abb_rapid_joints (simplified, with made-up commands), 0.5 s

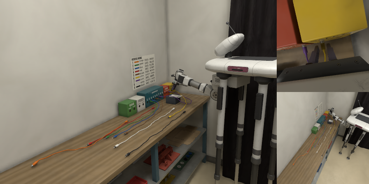R joints -12 105 98 64 97 79 -69, 938 -188 76, 41 11 -90, 27 -96 0, 26. Torso joints 558. Base. Camera -655 1452 668, 79 -56 -26, -59 -80 -7
MoveAbsJ [-12.5,104.5,98.3,63.9,96.8,79.1,-68.6], v10, fine, tool0;
g_MoveTo 26.2;
Set_torso [557.6];
Set_base [0.0,0.0,0.0];

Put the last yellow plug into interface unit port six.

MoveAbsJ [-26.1,110.3,93.0,84.1,94.4,86.8,-85.1], v300, fine, tool0;
